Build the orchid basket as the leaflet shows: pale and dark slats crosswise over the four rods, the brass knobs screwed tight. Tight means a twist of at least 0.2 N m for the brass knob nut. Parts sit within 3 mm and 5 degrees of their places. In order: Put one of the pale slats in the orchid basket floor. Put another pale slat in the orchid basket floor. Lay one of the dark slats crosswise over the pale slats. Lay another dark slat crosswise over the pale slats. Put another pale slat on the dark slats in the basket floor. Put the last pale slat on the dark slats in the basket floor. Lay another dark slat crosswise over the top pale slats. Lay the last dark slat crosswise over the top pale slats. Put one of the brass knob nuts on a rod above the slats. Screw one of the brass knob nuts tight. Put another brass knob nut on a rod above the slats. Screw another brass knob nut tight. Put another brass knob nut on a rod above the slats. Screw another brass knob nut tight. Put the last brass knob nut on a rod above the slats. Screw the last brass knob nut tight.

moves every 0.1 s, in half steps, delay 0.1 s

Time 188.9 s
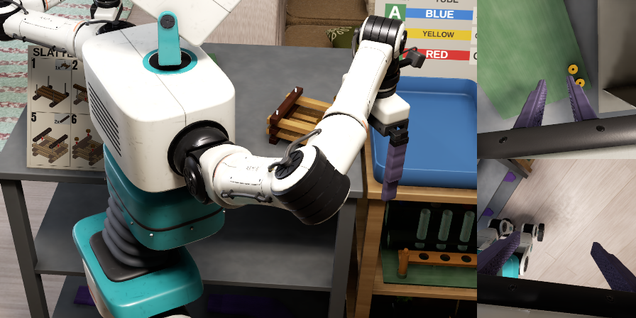C537 R556712526500600500545500411128e524665461 L417771718500600499497499400036e369707663

L495574456500464500500e486516467
L499560463500472500500e490510475
L499542474500482500500e492510480
L500524483e497504490
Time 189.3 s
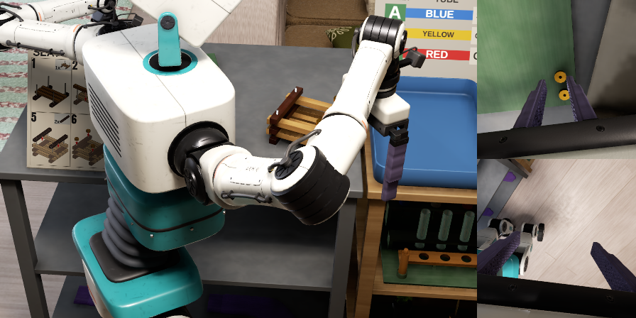C537 R556712526500600500545500411128e524665461 L416786710500600499521499402036e366710656

L499512491500498500500
L499504497
hold
hold
Le499488502
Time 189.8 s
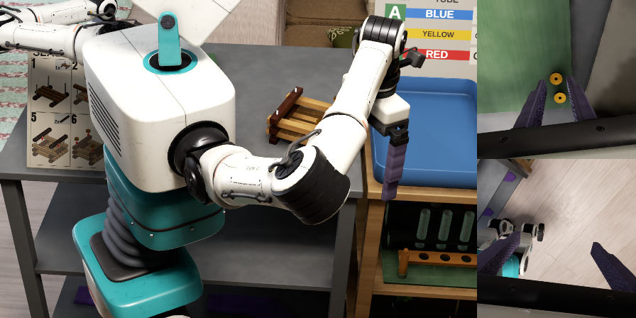C537 R556712526500600500545500411128e524665461 L416789708500600499523499403036e366710654

Le502472507
Re500498500 Le502460507
Le505454510
Le505460508
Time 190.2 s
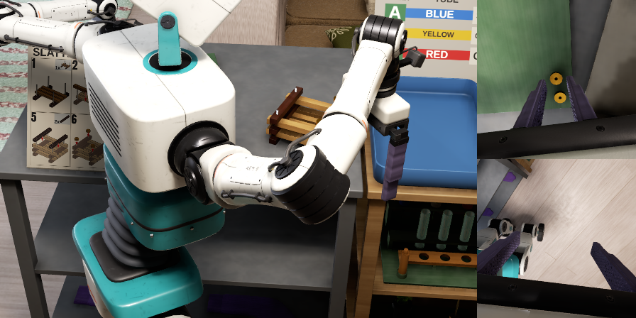C537 R556712526500600500545500411128e524665461 L416788708500600499523499403036e366705655

hold
hold
hold
hold
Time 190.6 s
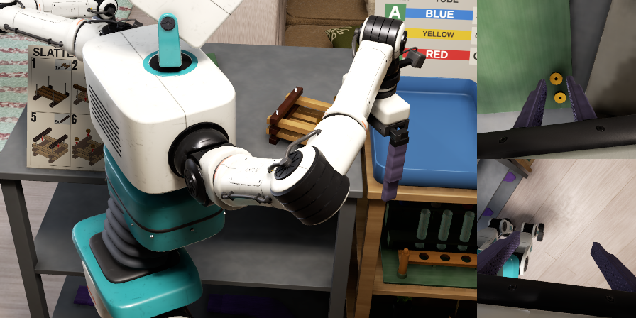C537 R556712526500600500545500411128e524665461 L416788708500600499523499403036e367700656

L500510500
L500522500501500498500
L500534500
L500538500
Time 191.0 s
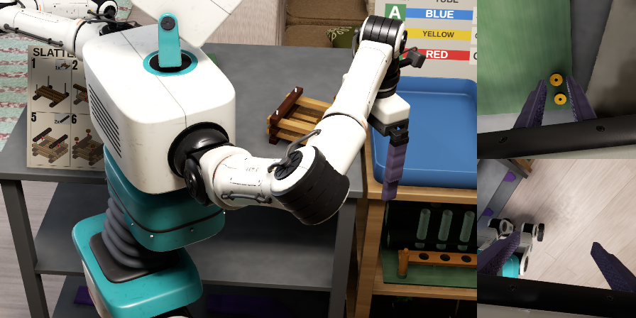C537 R556712526500600500545500411128e524665461 L416791708500600499523499403036e367700657

L499530502
L500518500
L501508498
L500502500
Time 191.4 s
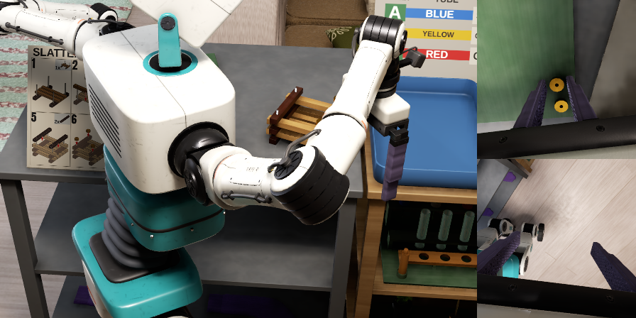C537 R556712526500600500545500411128e524665461 L416797708501600500523499403036e367701659

hold
L500500500500500500464
hold
hold
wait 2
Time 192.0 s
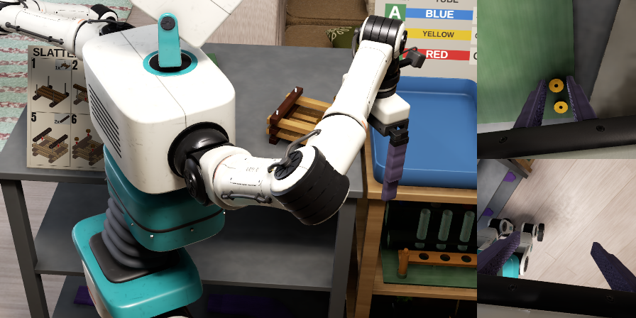C537 R556712526500600500545500411128e524665461 L416797708501600500523499403028e367701659

hold
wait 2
L500484500
L501464503e495496490
L508440518500498500500e500494500
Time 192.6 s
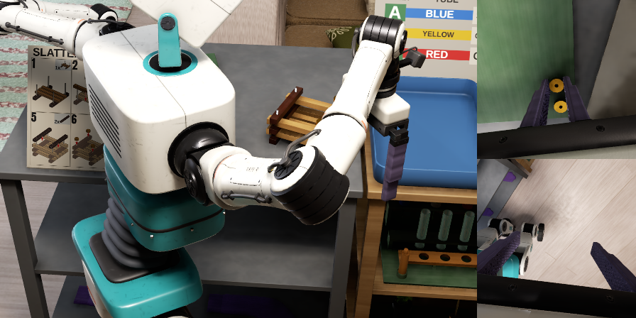C537 R556712526500600500545500411128e524665461 L416796708501600500523500403025e367701658

L519422535500494500500e507494515
L533416544499476502500e517496536
L548420543499458502500
L573440529500450500500
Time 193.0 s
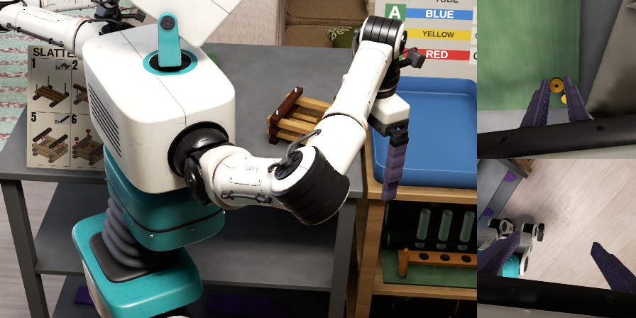C537 R556712526500600500545500411128e524665461 L420781714500600500531500405025e369700661

L592464510500448500500
L604482495500446500500e548506567
L607494486500448500500e553514566
L608498480500448500500
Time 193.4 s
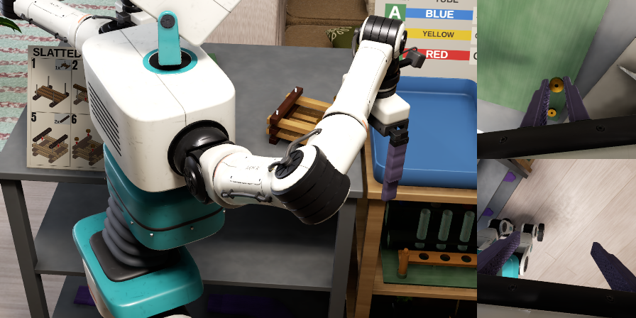C537 R556713526500600500545500411128e524665461 L441771717500600500569500427025e380700678

L609498482501446498500
L608502480501446498500
L608500480501446498500
L604500476500448500500
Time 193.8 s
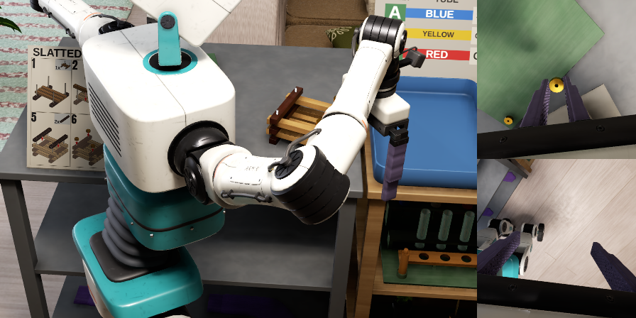C537 R556712526500600500545500411128e524665461 L462771713500600500589500455025e391702689

L604500472500448500500
L602500465500446500500
L602500459501446498500
L597500450501448498500
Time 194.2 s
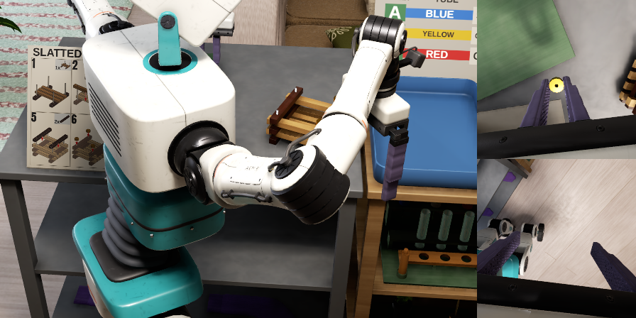C537 R556712526500600500545500411128e524665461 L485771707499600500600501493025e411705699

L593500444501448498500
L588498439501446498500e591506514
L584498433500446500500
L581500430498448499500
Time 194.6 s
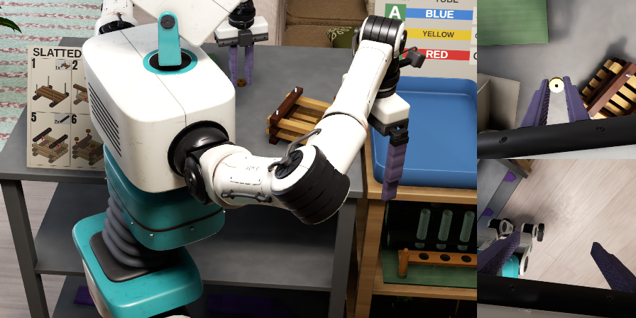C537 R556712526500600500545500411128e524665461 L505771695500600501595500532025e431708704

L577502430499448497500
L565506439501454498500
L552512451500464500500
L533518469498478499500
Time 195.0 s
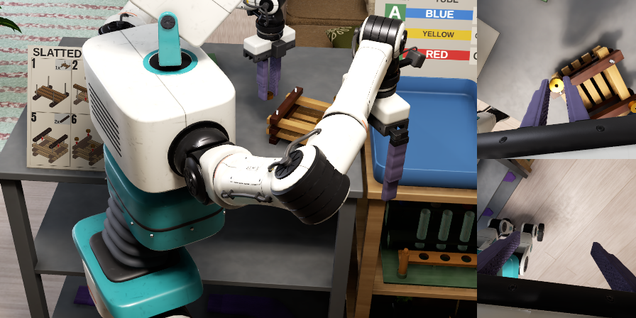C537 R556712526500600500545500411128e524665461 L522772681500600501576500565025e451710703

L514518486498488499500
L503512497
hold
hold
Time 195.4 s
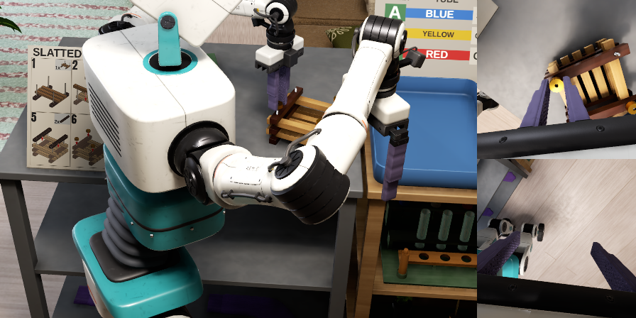C537 R556712526500600500545500411128e524665461 L526775676500600500568500573025e456712702

hold
L500502500
L500506500
L500508500
L500508500
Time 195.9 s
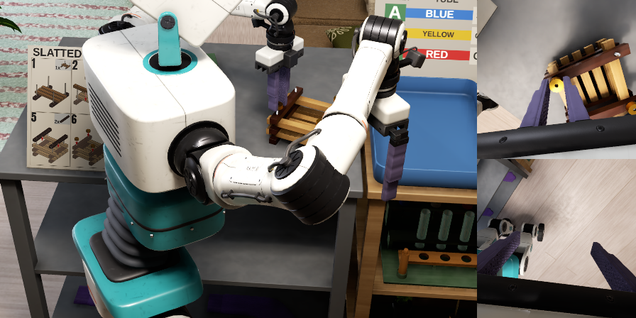C537 R556712526500600500545500411128e524665461 L526776676500600500568500573025e456712702

L500508500
L500510500
L500510500501500498500
L500510500
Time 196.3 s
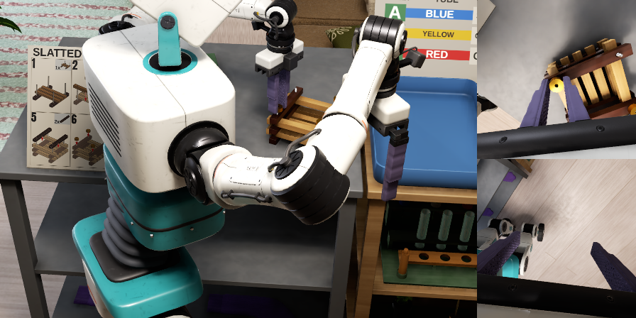C537 R556712526500600500545500411128e524665461 L526778677500600500568500573025e456713702

L500508500
hold
L500500500
hold
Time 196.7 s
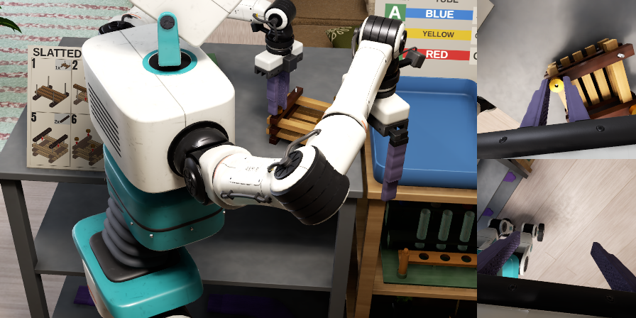C537 R556712526500600500545500411128e524665461 L526779676500600500568500573025e455713702

hold
hold
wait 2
L500502500500544500500
L500504500500590500500
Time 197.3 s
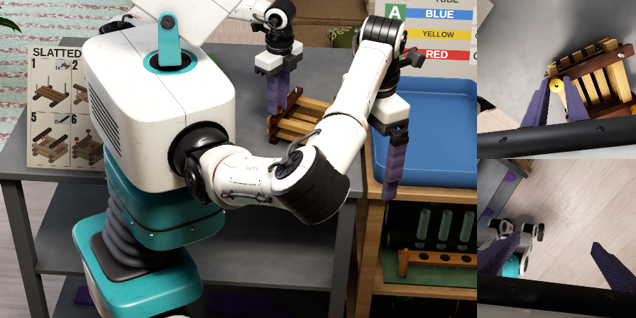C537 R556712526500600500545500411128e524665461 L526779676500600500571500570025e455713702

L500504500502606501500
L500504500500606500500
L500504500500608500500
L500504500500608500500
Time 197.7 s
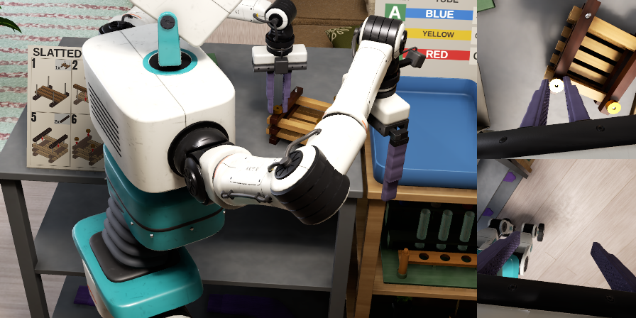C537 R556712526500600500545500411128e524665461 L526779677500600500599500489025e456713702

L500504500500608500500e497494501
L500504500500606500500
L500504500500606500500
L500504500500608500500
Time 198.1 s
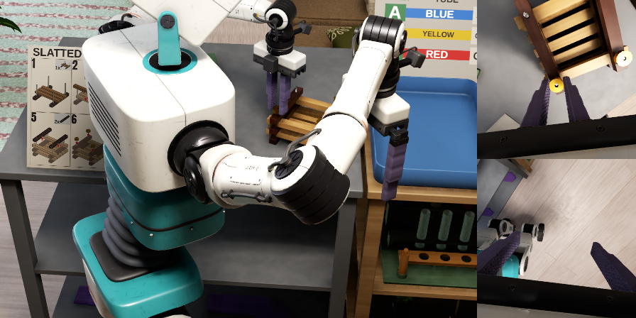C537 R556712526500600500545500411128e524665461 L526779676500600500568500427025e456713702

L500504500500608500500
L500504500500606500500
L500504500500606500500e502492501
L500504500500608500500
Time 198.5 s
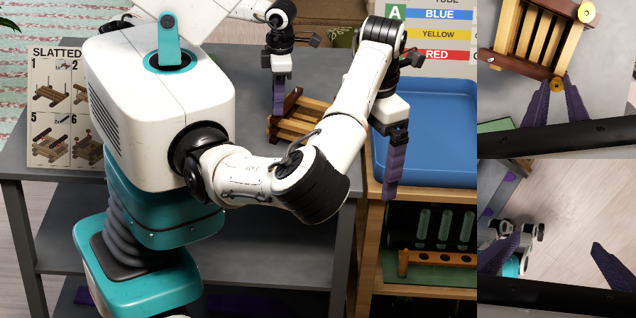C537 R556712526500600500545500411128e524665461 L526779676500600500495500400025e456713702

L500504500500608500500
L500504500500606500500
L500504500500606500500
L499504502500608500500
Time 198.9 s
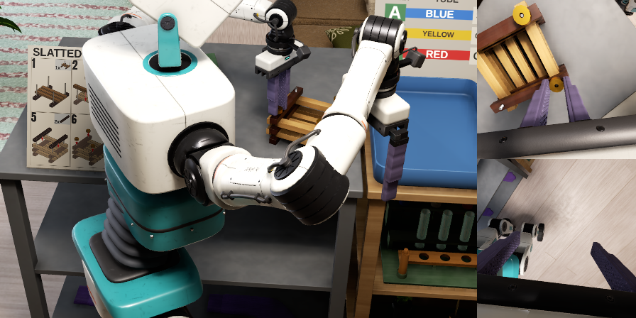C537 R556712526500600500545500411128e524665461 L526779676500600500424500435025e456712702

L499504502500608500500
L499504502500606500500
L499504502500606500500e500494500
L499504502500608500500
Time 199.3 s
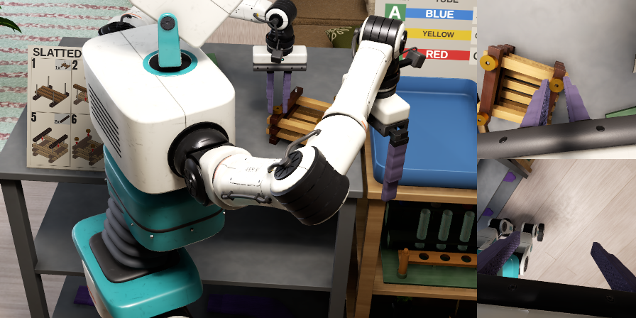C537 R556712526500600500545500411128e524665461 L526779676500600500402500519025e456711702

L499504502500608500500
L499504502500606500500
L500504500500606500500
L500504500500608500500
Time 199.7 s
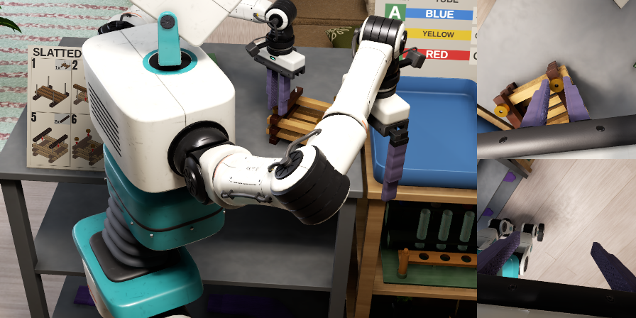C537 R556712526500600500545500411128e524665461 L526779676500600500438500578025e456711702

L500504500500608500500e497494501
L500504500500600500510
L500504500500562500508
L500504500500522500500
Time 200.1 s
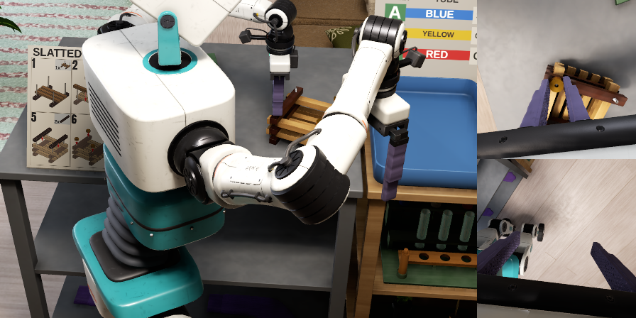C537 R556712526500600500545500411128e524665461 L526779676500600500508500600025e456710702

hold
hold
hold
L500500500500492500500
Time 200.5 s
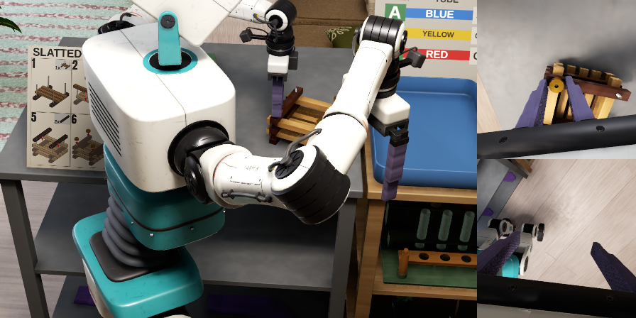C537 R556712526500600500545500411128e524665461 L526779676500600500512500599033e456710702

L500500500500456500500
L502500501500416500500
L500500500500398500500
L500498500500396500500
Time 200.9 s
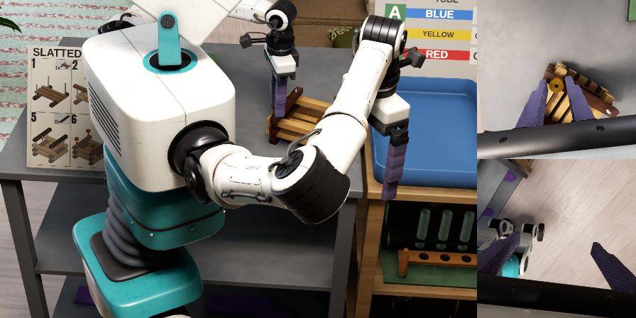C537 R556712526500600500545500411128e524665461 L526779676500600500470500595033e456711702

L500498500500396500500e497496501
L500500500500394500500
L500500500500394500500
L500500500500396500500
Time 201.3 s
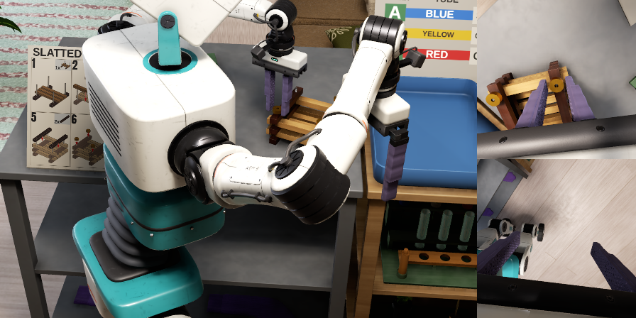C537 R556712526500600500545500411128e524665461 L526779676500600500407500537033e456711702

L500500500500396500500
L500500500500394500500
L500500500500394500500
L500500500498396499500e497496501
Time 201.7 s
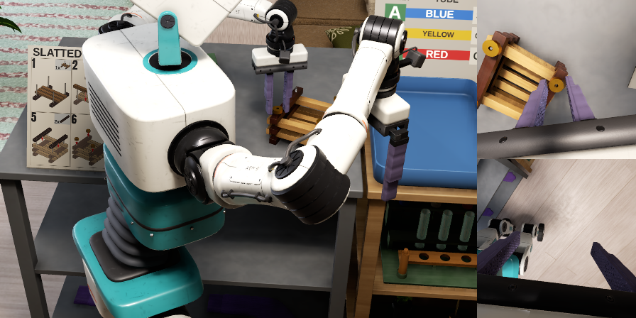C537 R556712526500600500545500411128e524665461 L526779676499600500405500469033e456712702

L500500500498396499500
L500500500500396500500
L500500500502396501500
L500500500500394500500
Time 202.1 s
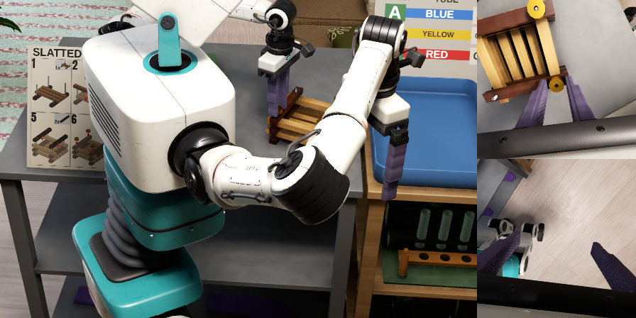C537 R556712526500600500545500411128e524665461 L526779676500600499455499411033e456712702

L500500500500394500500
L500500500500396500500
L500500500500396500500
L500500500500394500500e500496500
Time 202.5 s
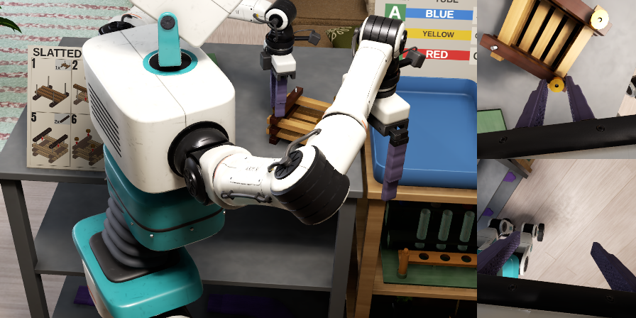C537 R556712526500600500545500411128e524665461 L526779676500600500532500405033e455713702

L500500500500394500500
L500500500500396500500
L500500500500396500500
L500498500500396500500
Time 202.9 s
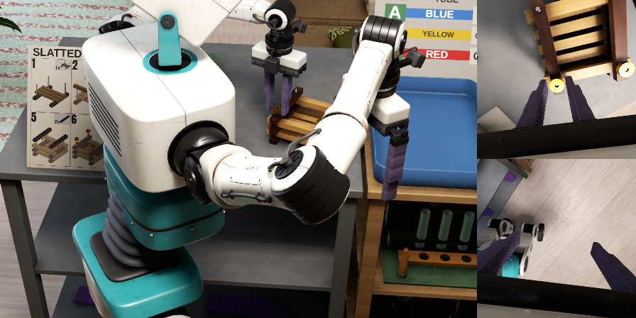C537 R556712526500600500545500411128e524665461 L526779677500600500590500456033e455713702

L500500500500396500500
L500502500499402502500
L500500500499438502500
hold
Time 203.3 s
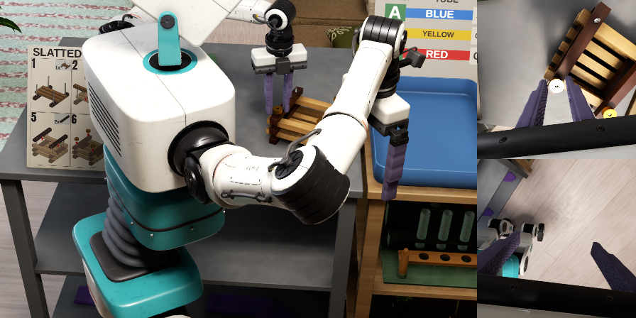C537 R556712526500600500545500411128e524665461 L526779677500600500596500527033e455714702

hold
L500500500500500500467
hold
hold
hold
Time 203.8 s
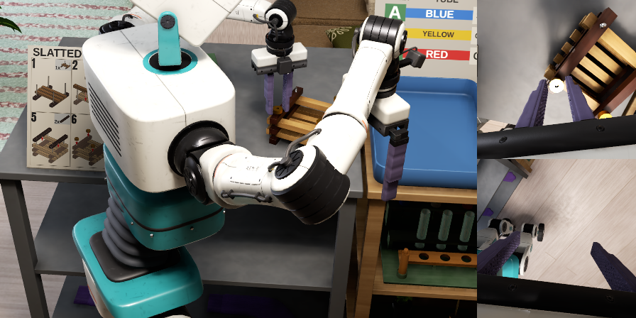C537 R556712526500600500545500411128e524665461 L526779677500600500595500531027e455714702

hold
hold
L500500500500544500500e502490501
L500500500501588498500
L500500500501604498500
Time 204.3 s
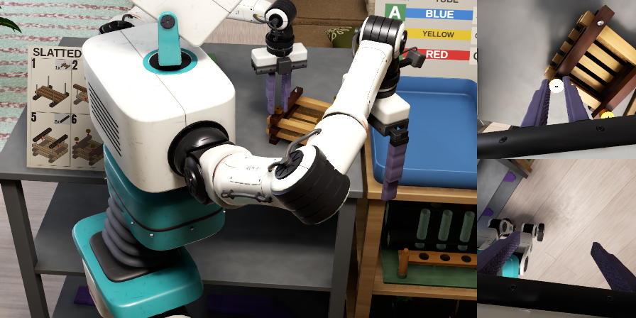C537 R556712526500600500545500411128e524665461 L526779676500600500598500518024e456713702

L500500500500604500500
L500500500500604500500
L500500500501606498500
L500500500501606498500
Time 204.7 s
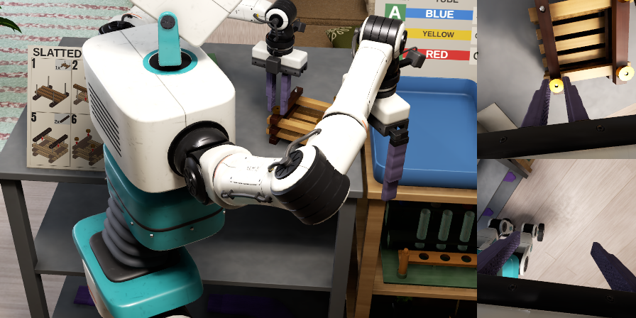C537 R556712526500600500545500411128e524665461 L526779676500600500583500444023e456713702

L500500500500604500500
L500500500500604500500e502490501
L500500500500606500500
L500500500500606500500
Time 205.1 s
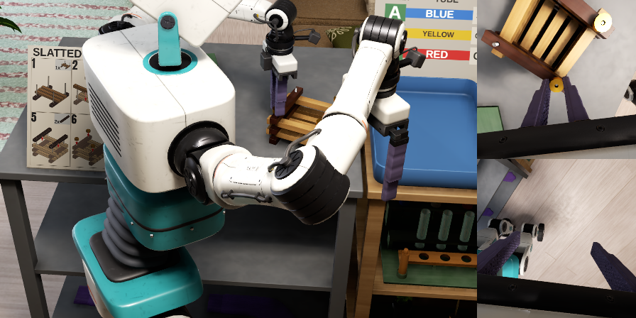C537 R556712526500600500545500411128e524665461 L526779676500600500518500402023e456712702

L500500500500604500500
L500500500500604500500
L500500500500606500500
L500500500500606500500
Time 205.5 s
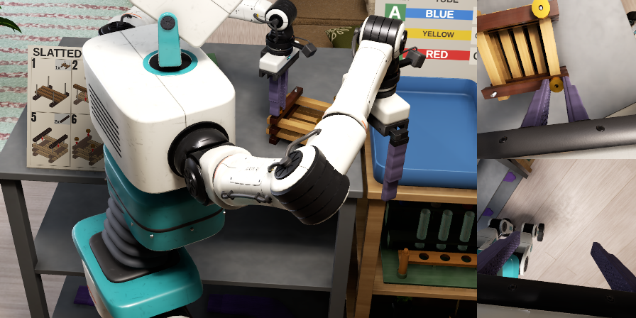C537 R556712526500600500545500411128e524665461 L526779676500600500443500418023e456712702

L500500500500604500500
L499500502500604500500e497492501
L499500502500606500500
L499500502500606500500
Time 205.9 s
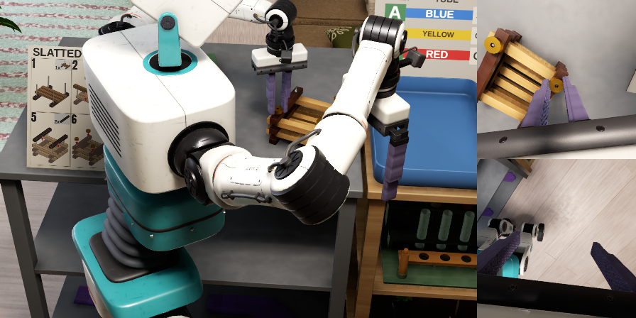C537 R556712526500600500545500411128e524665461 L526779676500600500401500483023e456711702

L500500500500604500500
L500500500500604500500
L500500500500604500500
L500500500500606500500
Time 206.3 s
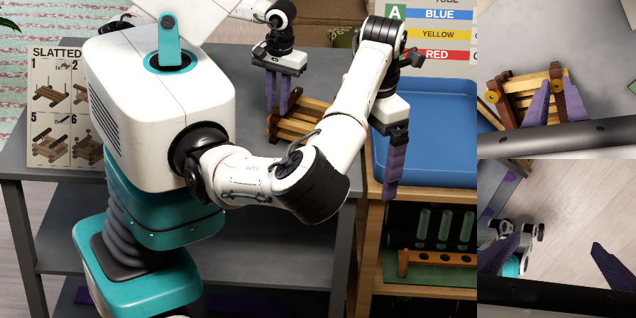C537 R556712526500600500545500411128e524665461 L526779676500600500418500558023e456711702

L500500500500606500500
L500500500500604500500e497492501
L500500500500598500510
L502500501500562500500
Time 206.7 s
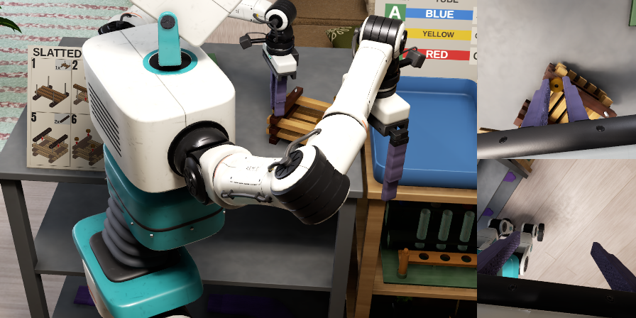C537 R556712526500600500545500411128e524665461 L526779677500600500484500599023e456710702

hold
hold
L500500500500500500500
hold
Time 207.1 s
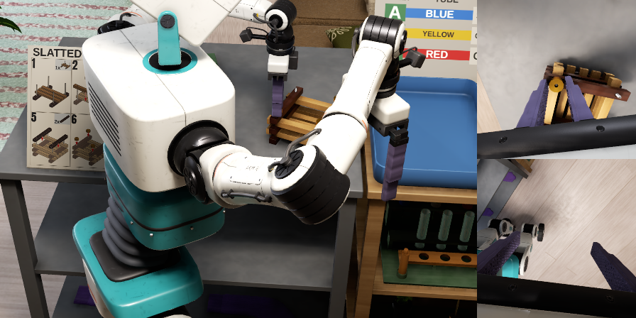C537 R556712526500600500545500411128e524665461 L526779677500600500511500599033e456710702

L500500500500492500500
L500500500500454500500
L500500500500412500500
L500500500500394500500
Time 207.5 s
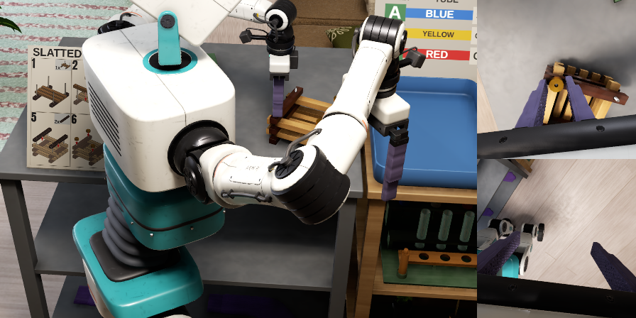C537 R556712526500600500545500411128e524665461 L526779677500600500488500599033e456711702

L500500500500390500500
L500500500500390500500e497498501
L500500500500390500500
L500500500500390500500
